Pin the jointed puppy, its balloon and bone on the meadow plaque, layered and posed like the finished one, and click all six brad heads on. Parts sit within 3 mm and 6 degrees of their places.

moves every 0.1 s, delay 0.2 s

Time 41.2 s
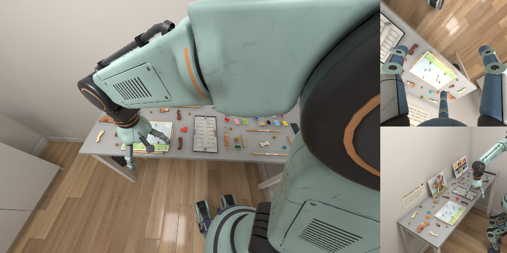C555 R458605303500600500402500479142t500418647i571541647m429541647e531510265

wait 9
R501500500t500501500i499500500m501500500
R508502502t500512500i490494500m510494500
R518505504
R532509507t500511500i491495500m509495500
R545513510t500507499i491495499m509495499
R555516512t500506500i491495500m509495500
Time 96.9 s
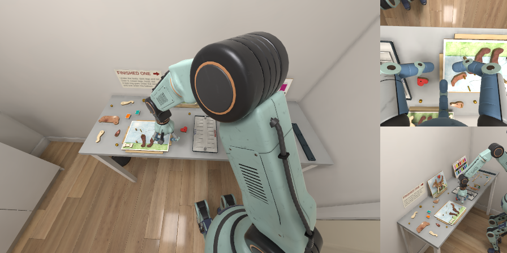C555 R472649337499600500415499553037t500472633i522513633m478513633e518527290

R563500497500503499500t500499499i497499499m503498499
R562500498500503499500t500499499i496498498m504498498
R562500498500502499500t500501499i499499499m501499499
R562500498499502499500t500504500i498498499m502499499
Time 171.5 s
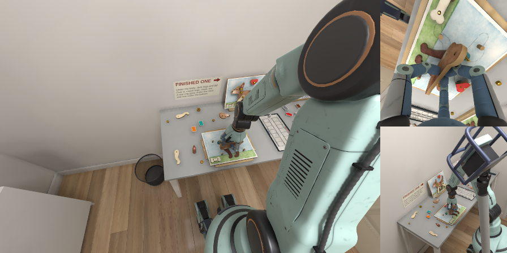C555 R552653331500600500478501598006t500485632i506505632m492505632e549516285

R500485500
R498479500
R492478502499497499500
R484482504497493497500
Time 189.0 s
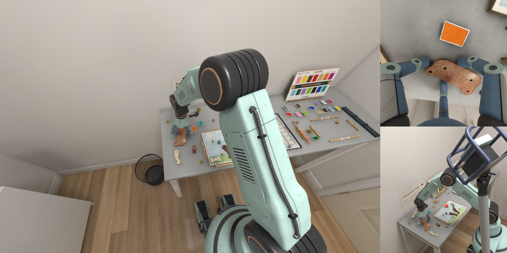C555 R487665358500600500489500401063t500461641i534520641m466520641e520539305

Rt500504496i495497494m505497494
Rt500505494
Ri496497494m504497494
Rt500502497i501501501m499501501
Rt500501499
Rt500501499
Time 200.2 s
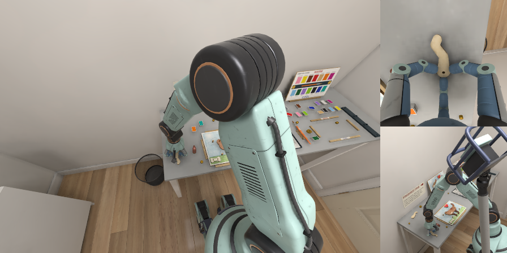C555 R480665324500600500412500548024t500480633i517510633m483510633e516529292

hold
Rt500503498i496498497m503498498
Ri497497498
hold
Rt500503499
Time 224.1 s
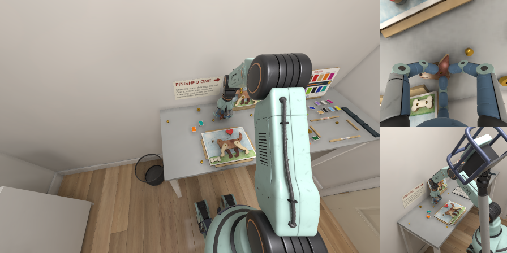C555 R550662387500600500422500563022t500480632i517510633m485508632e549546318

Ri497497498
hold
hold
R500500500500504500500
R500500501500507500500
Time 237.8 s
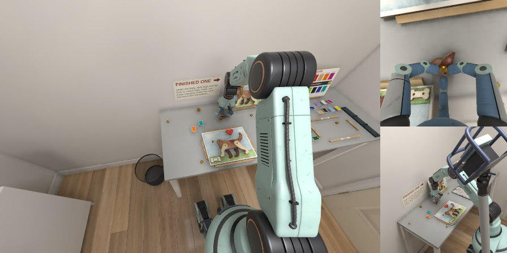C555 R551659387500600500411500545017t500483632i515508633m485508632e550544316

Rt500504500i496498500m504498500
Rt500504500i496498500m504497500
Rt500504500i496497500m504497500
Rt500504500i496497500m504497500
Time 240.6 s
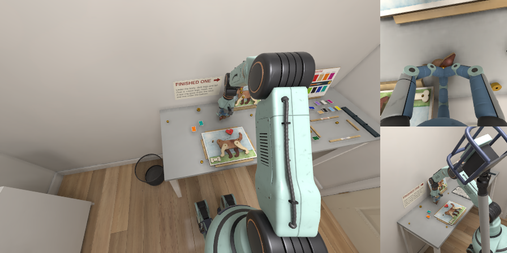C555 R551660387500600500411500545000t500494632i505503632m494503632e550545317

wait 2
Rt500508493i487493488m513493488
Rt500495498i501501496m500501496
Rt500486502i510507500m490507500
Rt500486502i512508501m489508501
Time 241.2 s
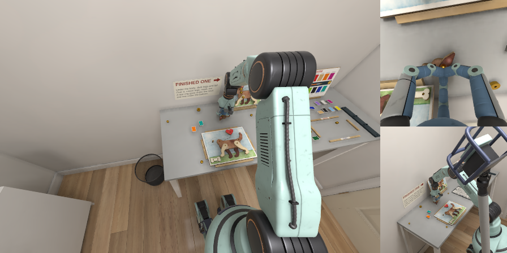C555 R551659387500600500411500545000t500494632i505503632m494503632e550544316

Rt500490502i510507502
Rt500497500i505503501
Rm498501500
hold
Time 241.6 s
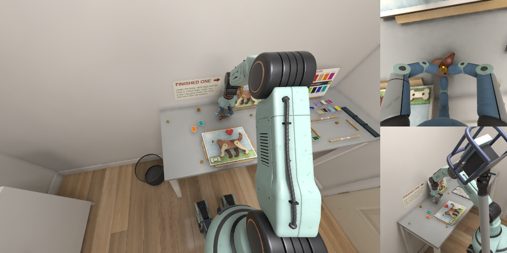C555 R551659387500600500411500545022t500480633i516510632m484510633e550544316

Ri500499500m500499500
hold
R500502500t500501500m501499500
R500505500i499499500
R500506500
R500505500
R500504500
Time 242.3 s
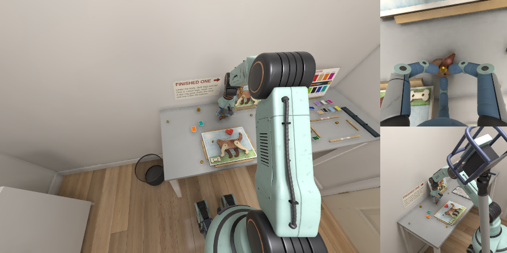C555 R551660387500600500411500545022t500481633i517510632m484510633e550545317

hold
R500500500
hold
Rt500505500i496498500m504497500
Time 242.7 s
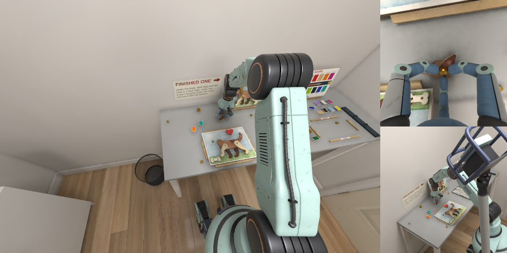C555 R551661387500600500411500545021t500481633i516509632m484510633e550546317

hold
Ri496498500m504497500
Rt500504500i496498500m504498500
Rt500504500i496498500m504498500
Rt500504500i496497500m504498500
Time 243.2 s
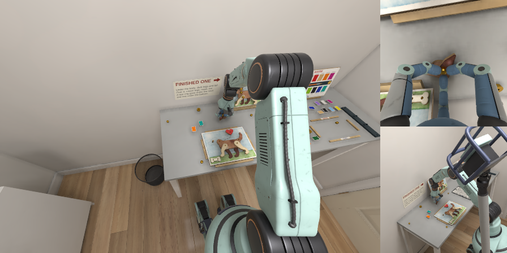C555 R551661387500600500411500545012t500486633i512507632m488507633e550546317

Rt500500499i499499499m501499499
Rt500502498i497498497m504498497
hold
hold
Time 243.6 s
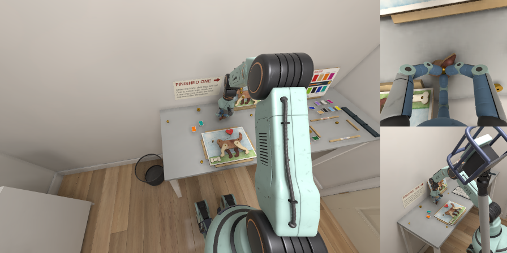C555 R551661387500600500411500545009t500487633i511506633m489506634e550545317

R500500500
R500498500
R500495500
R500492500
hold
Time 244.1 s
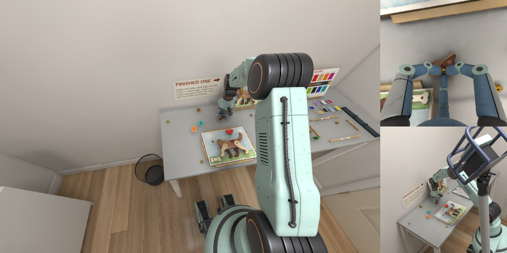C555 R551661387500600500411500545009t500487633i511506633m489506633e550545317

hold
hold
R500495500
R500488500
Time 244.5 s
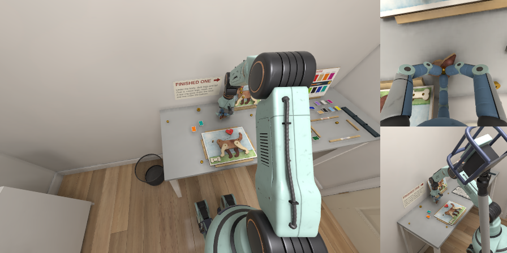C555 R551659387500600500411500545009t500487633i511506633m489506633e550544316

R500481499500501500500
R499477498500503500500
R498477495500512500500
R497482490500522500500
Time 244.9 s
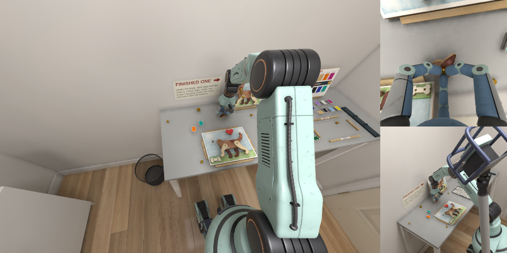C555 R551654387500600500411500545009t500487633i511506633m489506633e550542315

R496488488500529500500
R495493486500531500500
R495496486500532500500
R495497485500532501500
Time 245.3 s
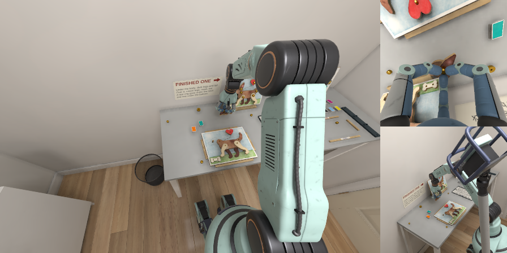C555 R550646383500600500428500569009t500487633i511506633m489506633e549536310

R495499485499532501500
R495500485499533500500
R495500485500532500500
R495500485500533500500
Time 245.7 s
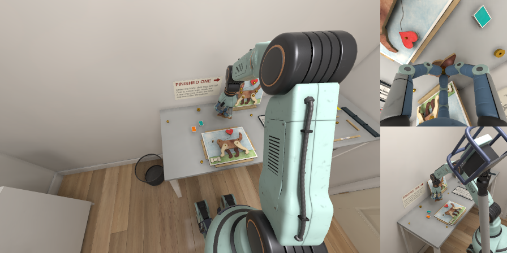C555 R548645378500600501462499593009t500487633i511506633m489506633e548531305

R495500485499533500500
R495500485499533500500
R495500485500532500500
R495500485500532500500
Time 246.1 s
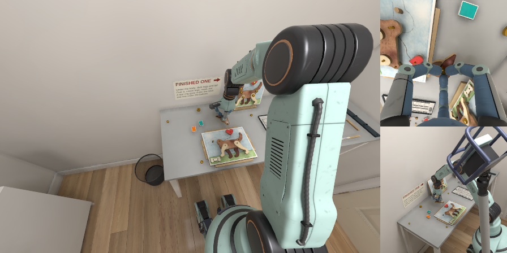C555 R545645370500600500517500599009t500487633i511506632m489506633e547528302

R495500485500532500500
R495500485500533500500
R495500485500533500500
R495500485500532500500
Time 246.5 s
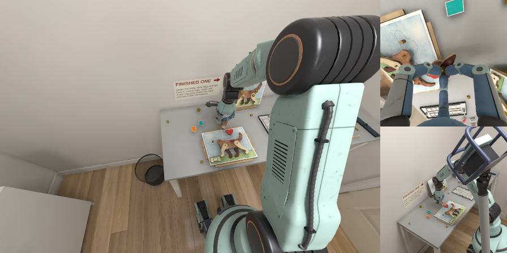C555 R543645364500600500561500579009t500487633i511506632m489506633e546525298

R495500485500532500500
R495500485500533500500
R495500486500532500500
R495500485499531500500
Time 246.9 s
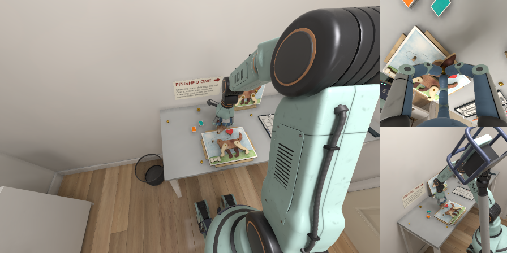C555 R541645357500600500591500541009t500487633i511506632m489506633e546522294

R493501480499528500500
R492502477500524500500
R494506480500514500500
R496509487
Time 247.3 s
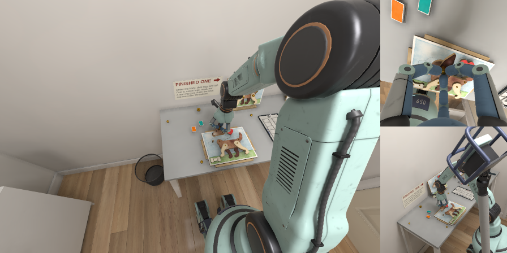C555 R539645350500600500600500496009t500487633i511506632m489506633e545519290

R498507494
hold
hold
hold
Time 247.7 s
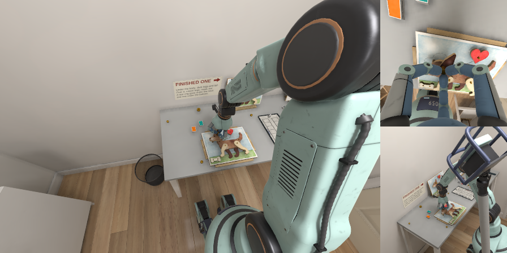C555 R537648344500600500599500483009t500487633i511506632m489506633e544518288

R500503500i497499498m503497497
R499505500
R499505500500501500500
R500504500
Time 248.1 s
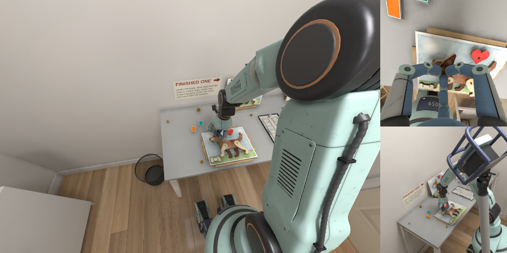C555 R537649344500600500599500484009t500487633i511506632m489506633e544519289

R500504500
R500505500
R500506500
R500507500
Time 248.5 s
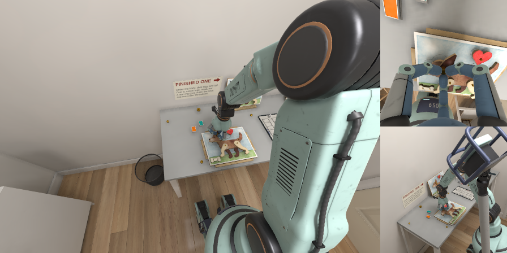C555 R536651344500600500598500483009t500487633i511506632m489506633e544519290

R500506500
R500504500
hold
hold
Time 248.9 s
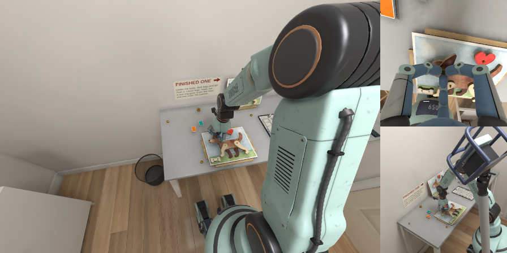C555 R536653344500600500598500483009t500487633i511506632m489506633e543521292

R500501499501498500500
R500501500501497500500
R500500500500498500500
hold
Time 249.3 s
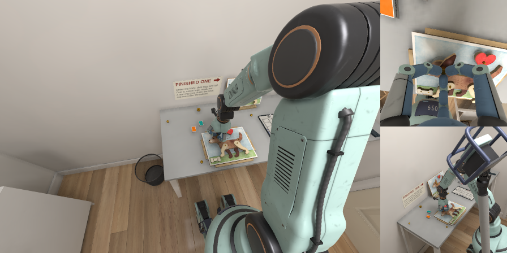C555 R536654344500600500599500484009t500487633i511506632m489506633e543521292

hold
Rt500501499i499500499m502499499
Rt500500499i499500500m501500500
Rt500498500i502501500m498501500
Rt500495500i504502500m496502500
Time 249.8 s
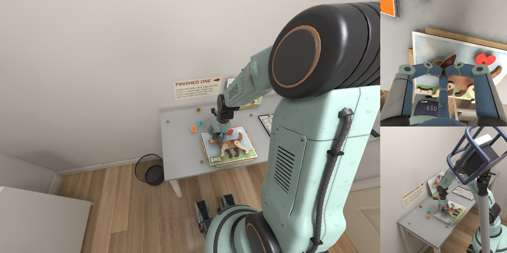C555 R536654344500600500599500486009t500487633i511507632m489506633e543521292

Rt500494501i505503500m495503500
Rt500496500i504502500
hold
hold
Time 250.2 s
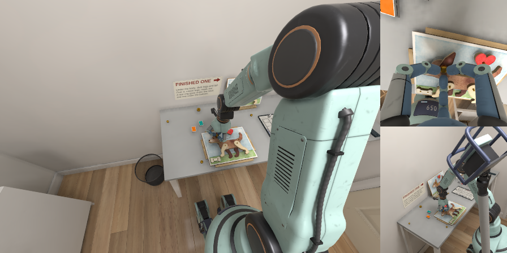C555 R536654344500600500599500485016t500483633i514508632m486508633e543521292

hold
hold
R499496500
R497490501
R490488505
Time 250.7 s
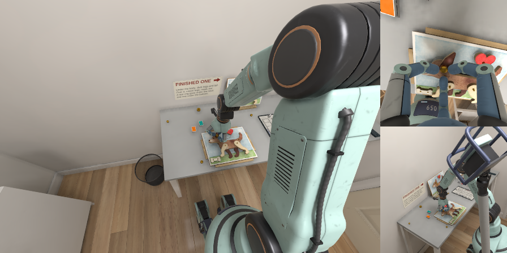C555 R536654344500600500599500485021t500482633i516509632m484509633e543521292

R478489510
R465493516500498500500
R455497521500495500500
R448499525500493500500
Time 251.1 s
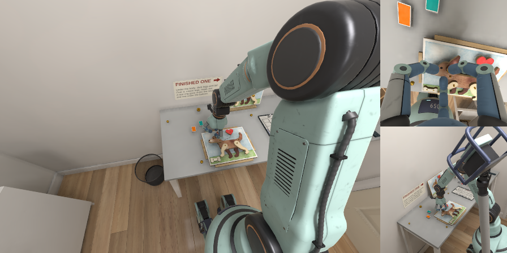C555 R530649347500600500599500486021t500482632i516509632m484509633e542520290

R445500525500492501500
R445500525500491501500
R445500526500491501500
R445500526500492501500
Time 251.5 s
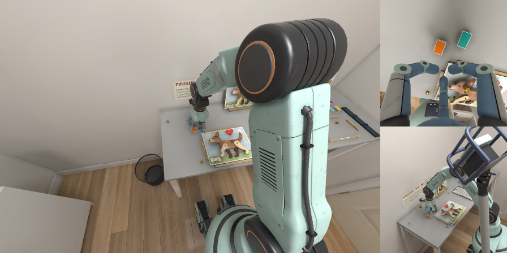C555 R507649357500600500600500497021t500482633i516509632m484509633e533526296

R446500525500492500500
R445500525501492500500
R448500524501492501500
R453503522501493501500
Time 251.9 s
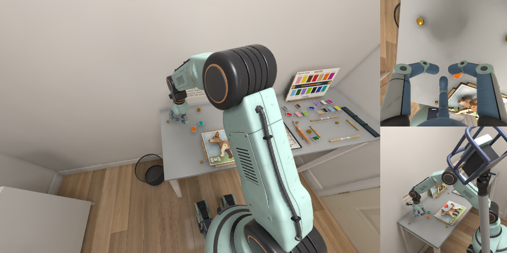C555 R483649368501600499600499509021t500482633i516509632m484509633e521537304

R463507517500496501500
R477512511
R489516506
R496515502
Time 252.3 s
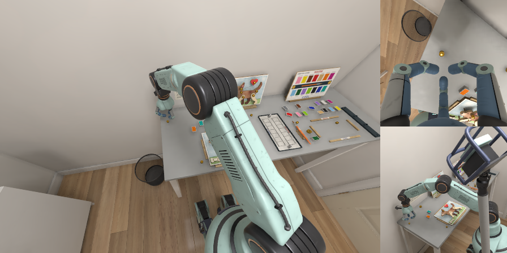C555 R464651376501600499598500517021t500482633i516509632m484509633e511551310

hold
hold
hold
R500500501
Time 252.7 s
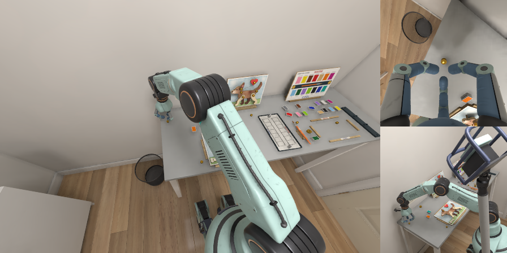C555 R463655377500600499598500517021t500482633i516509632m484509633e508557312

R500503501
R500513500
R500523499
R500524499
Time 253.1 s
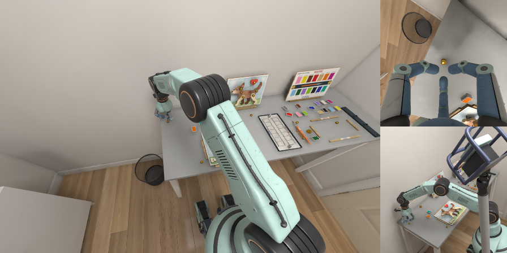C555 R462656377500600500598500517021t500482633i516509632m484509633e508557312

R500518500
R500509500
hold
R500500500
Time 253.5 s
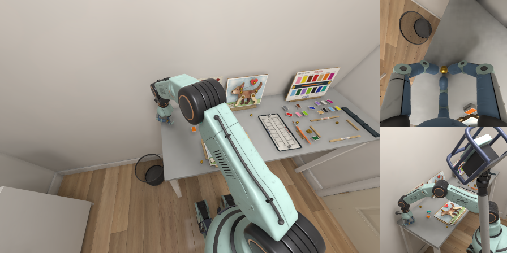C555 R463665377500600499598500517021t500482633i516509632m484509633e507561314

hold
Rt500505500i496498500m505497499
hold
Rt500505500i496498500m505497500
Rt500504500i496497500m504498500
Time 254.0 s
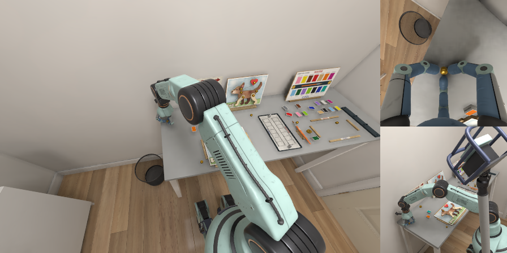C555 R462666377500600500598500517017t500484633i515509633m486508633e507562314

Rt500504500i496497500m504498500
Rt500504500i496497500m504497500
Rt500501499i498499498m503498498
Rt500501498i497498497m503498497
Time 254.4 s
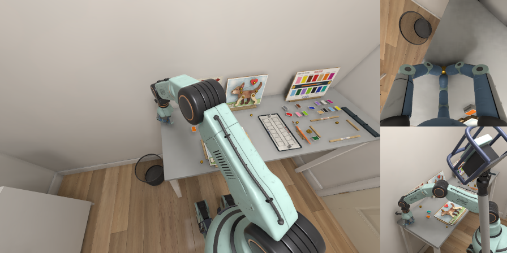C555 R462665377500600500598500517009t500488633i511507633m489506633e507562314

hold
Rt500502498
hold
hold
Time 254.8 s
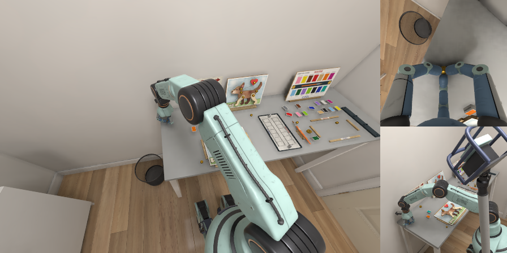C555 R463665377500600500598500517009t500487633i511506633m489506633e507562314

R500495500
R500488500
R500477500
R502469499
R508469496
